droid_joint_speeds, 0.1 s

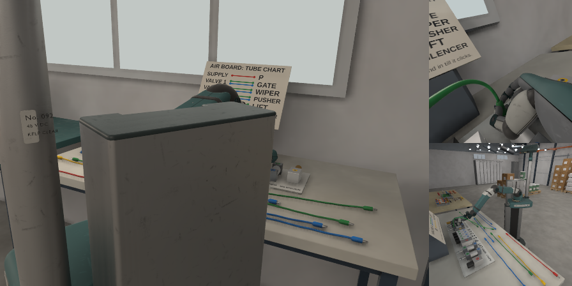R joints 65 70 66 -27 71, 437 -737 59, 81 -39 -44, -42 -91 5, 2, tips 19 35 106, 18 58 107, 6 45 63. Torso joints 648. Base. Camera -426 226 502, 74 -61 -29, -63 -78 4

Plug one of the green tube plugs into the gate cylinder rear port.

[0.00, 0.00, 0.00, 0.00, 0.00, 1.00, -0.003, -0.061, 0.031, -0.015, 0.055, 0.040, 0.000, 0.000, 0.000, 0.000, 0.000, 0.000, 0.00]
